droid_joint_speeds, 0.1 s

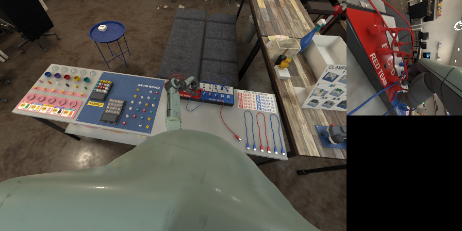R joints -15 23 69 -50 -64 7, 731 -7 77, 4 -72 -69, 100 5 0, 12, tips 20 34 149, 21 78 150, 8 52 85, -13 48 79. Torso joints 645. Base. Camera 92 14 876, 45 11 -88, 23 -97 0

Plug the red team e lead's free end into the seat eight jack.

[-0.08, 0.01, 0.25, 0.06, -0.23, -0.15, 0.91, 0.001, 0.014, -0.003, 0.000, 0.000, 0.000, -0.010, -0.005, 0.020, 0.000, 0.000, 0.000, 0.000, 0.000, 0.000, 0.00]
